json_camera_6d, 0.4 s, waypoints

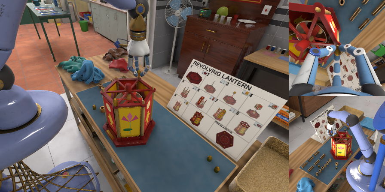R -27 -103 671, -2 79 61, 73 -41 55, 11, tips 0 -11 146, 12 7 145, -13 8 146. Base. Camera 1396, 4 -79 -62
{"arm": {"position": [-0.027, -0.103, 0.671], "rotation": [-0.684, -0.459, 0.567, 0.729, -0.406, 0.551], "gripper": 0.011, "thumb": [0.000, -0.011, 0.146], "index": [0.012, 0.007, 0.145], "middle": [-0.013, 0.008, 0.146]}, "base": [0.000, 0.000, 0.000]}

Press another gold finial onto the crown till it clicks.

{"arm": {"position": [-0.027, -0.094, 0.678], "rotation": [-0.684, -0.459, 0.567, 0.729, -0.406, 0.551], "gripper": 0.000, "thumb": [0.000, 0.004, 0.137], "index": [-0.006, -0.001, 0.134], "middle": [0.008, -0.005, 0.132]}, "base": [0.000, 0.001, 0.000]}
